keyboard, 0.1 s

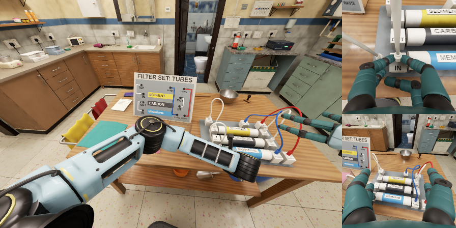R 418 252 251, -5 37 93, 100 0 5, 112, tips 18 -67 131, 19 66 131, -19 66 131, -19 -66 131. L 242 510 301, 9 74 66, 99 0 -13, 7, tips 18 10 130, 19 -14 130, -19 -37 131, -19 -20 105. Base. Head 17 41. Camera 562, 0 66 75, 100 0 0

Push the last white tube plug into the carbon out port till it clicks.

L> x7 thumb 0 9 4 index 0 -10 8 ring 0 0 -2
